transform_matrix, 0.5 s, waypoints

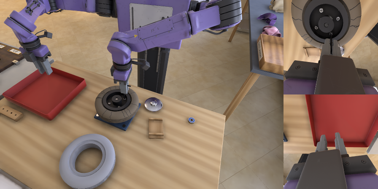R 431 -420 172, 0 0 -100, 0 -100 0, 25. L 437 -46 144, 0 0 -100, -100 -2 0, 8. Base. Camera 898 123 637, -67 -13 -73, -22 98 2
right matrix: 1.000 0.003 -0.002 0.431 0.003 -1.000 -0.001 -0.420 -0.002 0.001 -1.000 0.172; gripper: 0.025
left matrix: 0.018 -1.000 0.002 0.437 -1.000 -0.018 -0.003 -0.046 0.003 -0.002 -1.000 0.144; gripper: 0.008
base: 0.000 0.000 0.000

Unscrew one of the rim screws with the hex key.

right matrix: 1.000 0.007 -0.006 0.431 0.007 -1.000 0.004 -0.420 -0.006 -0.004 -1.000 0.172
left matrix: 0.987 -0.163 0.000 0.433 -0.163 -0.987 0.000 -0.049 0.000 0.000 -1.000 0.144; gripper: 0.000
base: 0.000 0.000 -0.001
